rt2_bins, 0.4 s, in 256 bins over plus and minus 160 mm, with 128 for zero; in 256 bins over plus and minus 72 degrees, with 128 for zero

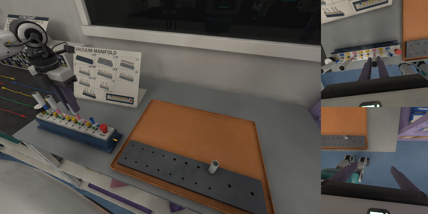R 307 -316 405, 0 0 -100, 0 -100 0, 128. L 338 516 178, 0 0 -100, 14 -99 0, 21. Base. Head 27 42. Camera 145 38 531, 66 34 -67, 45 -89 0

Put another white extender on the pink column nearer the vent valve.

0 128 128 128 128 128 128 0 128 128 126 128 128 128 255 128 128 128 128 128
